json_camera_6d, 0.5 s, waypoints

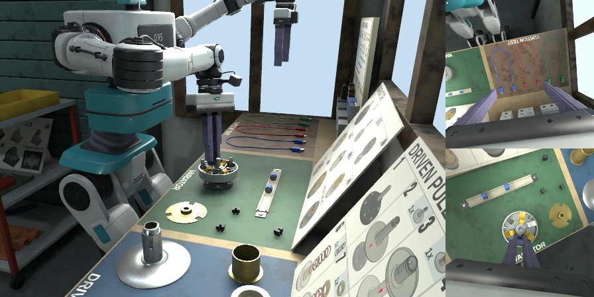R -27 20 938, 3 99 15, -76 12 -64, 13. L 205 -307 1223, 0 94 35, 33 -33 89, 128. Base. Camera 1217, 0 -94 -35
{"right": {"position": [-0.027, 0.020, 0.938], "rotation": [0.653, 0.095, -0.751, -0.756, 0.123, -0.642], "gripper": 0.013}, "left": {"position": [0.205, -0.307, 1.223], "rotation": [-0.944, -0.117, 0.309, 0.330, -0.326, 0.886], "gripper": 0.128}, "base": [0.000, 0.000, 0.000]}

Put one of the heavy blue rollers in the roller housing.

{"right": {"position": [-0.026, 0.025, 0.941], "rotation": [0.654, 0.095, -0.751, -0.756, 0.123, -0.643], "gripper": 0.000}, "left": {"position": [0.205, -0.307, 1.223], "rotation": [-0.944, -0.117, 0.309, 0.330, -0.326, 0.886], "gripper": 0.128}, "base": [0.000, 0.000, 0.000]}
